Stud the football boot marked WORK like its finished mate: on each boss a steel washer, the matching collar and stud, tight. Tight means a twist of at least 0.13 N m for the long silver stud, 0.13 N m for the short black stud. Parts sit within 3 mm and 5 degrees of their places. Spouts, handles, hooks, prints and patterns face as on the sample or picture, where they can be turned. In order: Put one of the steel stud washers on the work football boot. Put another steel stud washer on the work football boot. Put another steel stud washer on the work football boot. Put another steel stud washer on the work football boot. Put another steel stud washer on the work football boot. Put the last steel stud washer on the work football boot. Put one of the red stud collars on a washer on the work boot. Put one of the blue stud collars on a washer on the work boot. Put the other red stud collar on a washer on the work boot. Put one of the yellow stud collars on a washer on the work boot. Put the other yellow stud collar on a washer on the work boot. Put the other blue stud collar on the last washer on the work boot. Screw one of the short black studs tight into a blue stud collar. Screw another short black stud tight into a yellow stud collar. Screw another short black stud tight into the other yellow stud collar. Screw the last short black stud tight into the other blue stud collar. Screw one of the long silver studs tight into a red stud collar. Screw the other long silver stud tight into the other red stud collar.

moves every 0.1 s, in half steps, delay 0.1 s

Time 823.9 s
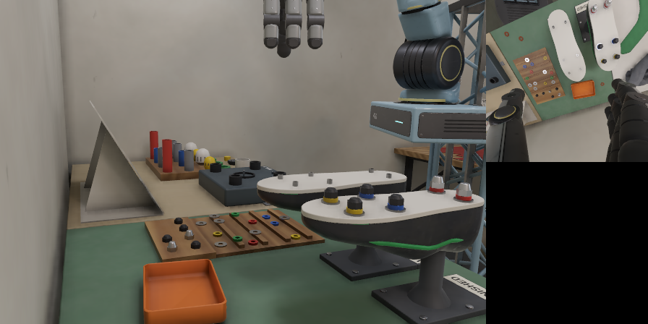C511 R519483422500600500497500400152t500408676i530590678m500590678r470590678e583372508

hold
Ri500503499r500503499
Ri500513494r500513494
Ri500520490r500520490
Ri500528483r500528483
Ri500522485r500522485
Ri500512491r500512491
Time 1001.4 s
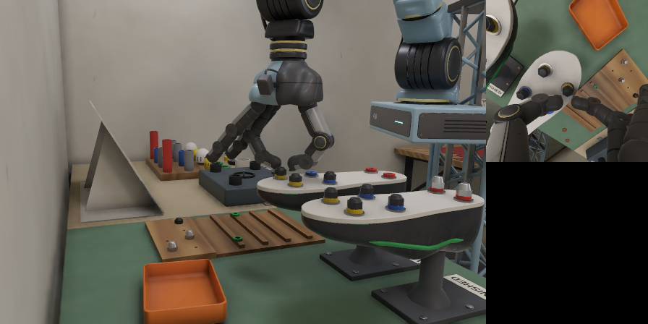C511 R519535423500600500413500549012t500481658i530625657m500517660r470622659e573385485

hold
hold
hold
R481500489
R466498476
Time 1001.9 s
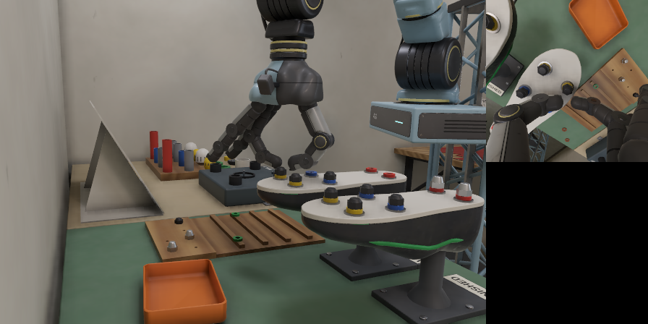C511 R518535422500600500413500549012t500481658i530625657m500516660r470622659e573386485

R471500462
R483502458
R510500483t500504498
R531498514
R529498538t500501500
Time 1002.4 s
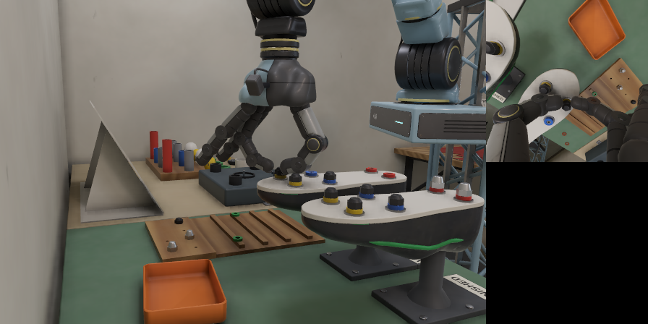C511 R516535416500600500413500549012t500481658i530625657m500517660r470622659e571389481

R513500545
R486500520
R469498489
R472500461
R482504455
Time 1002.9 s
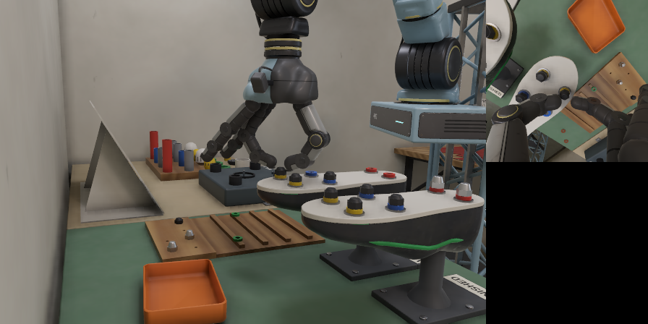C511 R515535418500600500413500549015t500478660i530625657m500516660r470622659e571388483

R510502483t500504498
R531498514
R528498539t500500499
R513500545
R486500520
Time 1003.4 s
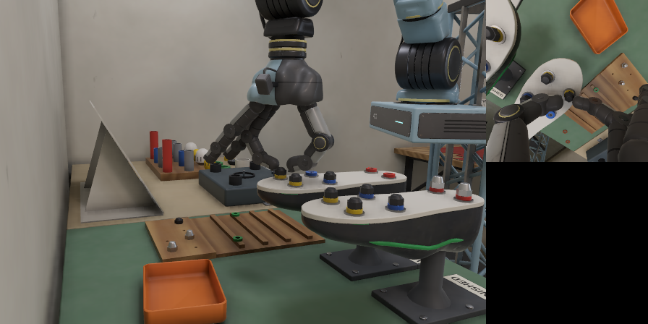C511 R518535421500600500413500549013t500482658i530625657m500518661r470622659e573386483

R469500486
R473502463
R484504456t500502500
R511504481t500503500
R532500512
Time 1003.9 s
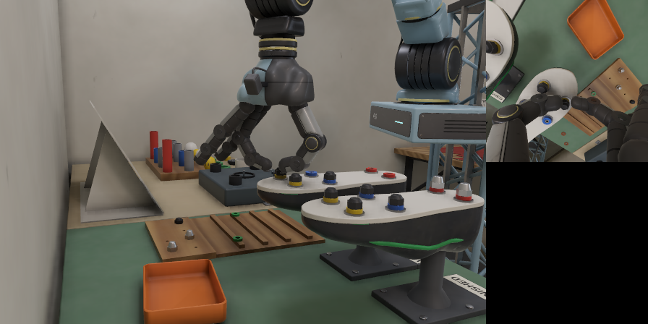C511 R514535416500600500413500549013t500480657i530625657m500516660r470622659e571389481

R526498538
R515500550
R506500534m500495498
Rm500498499
Rm500499500
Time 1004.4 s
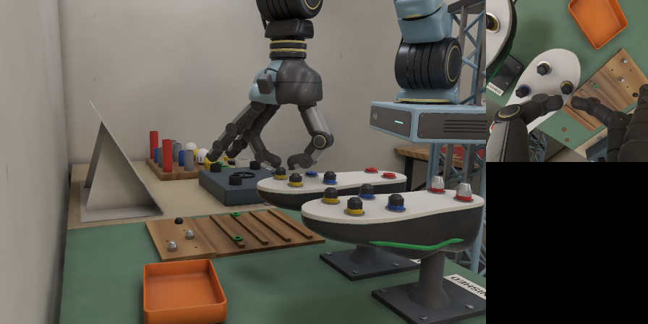C511 R519535423500600500413500549011t500482658i530625657m500516660r470622659e574385485

Rm500501500
R499500502500496500500t500499500
R493500500500470500500
R487500499500440500500
R486500496500426500500
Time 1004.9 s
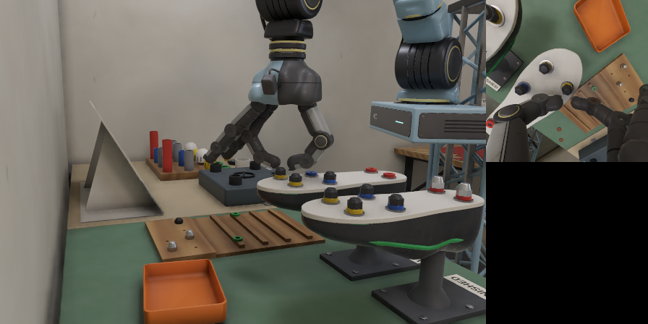C511 R517535423500600500404500529013t500481658i530625657m500517660r470622659e571386487

R488500493500424500500
R492500491500424500500
R492500491500424500500
R494500490498424499500
R497500489498424499500e466510522
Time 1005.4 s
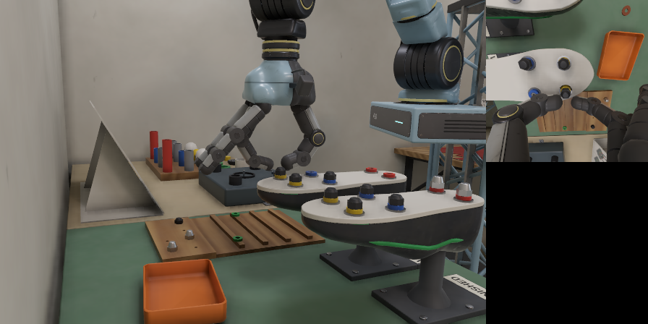C511 R515535421500600500405500467014t500480658i530625657m500517660r470622659e565387490

R503500488500426500500e467510520
R505500487500430500500m500499500r500502498e475510516
R506500490500456500500m500495500
R504500493500484500500
Rm500495500r500503497
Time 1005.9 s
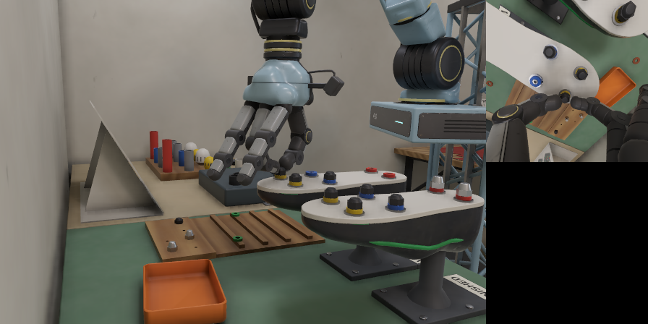C511 R516535419500600500436500423012t500479659i530625657m500515660r470621660e559390494

Rm500495500
R500500500m500495500
Rt500504498i500499501m500497498
Rt500509495i500494505m500489493r500501499
R502500501500504500500t500514492i500493506m500482488r500497503
R500500500500506500500t500515491i500492506m500479486r500493505
R500500500500506500500t500516491i500492506m500478485r500492506
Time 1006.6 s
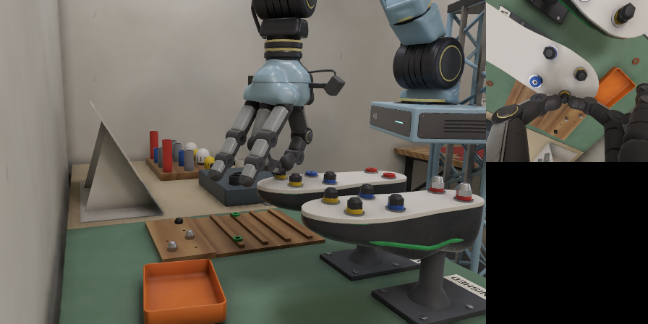C511 R516535418500600500435500424009t500479659i530619661m500512661r470618663e559390494

R500500500500506500500i500492506r500492506
R500500500500508500500i500492505r500492505
R500500500500508500500i500492505r500494504
R500500500500512500500i500492505
R500500500500518500500i500492505r500495503
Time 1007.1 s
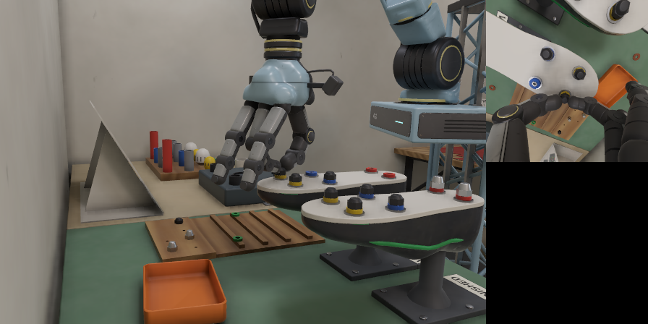C511 R516535418500600500430500428009t500480659i530607670m500512661r470607671e559390493

R500500500500526500500i500492505r500496502
R500500500500530500500i500493504
R500500500499534502500r500497501
R500500500499534502500r500497502
R501500498500534500500r500496502
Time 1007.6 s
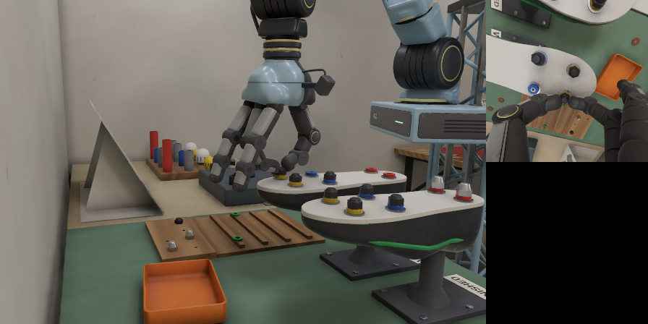C511 R516535419500600500415500448009t500480659i530598675m500512661r470601673e562389491

R501500498500534500500
R501500498500534500500
R501500498500534500500
R501500498500534500500i500499500r500498500
R501500498499534502500
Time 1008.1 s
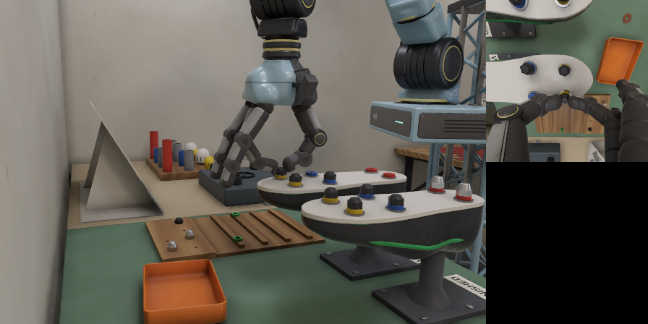C511 R516535419501600500403501476009t500480659i530597676m500512661r470598675e565388489

R501500498499534502500i500499500r500497501
R501500498500532500500i500498500
R502500497500524500500
R502500497500518500500
R502500497500514500500
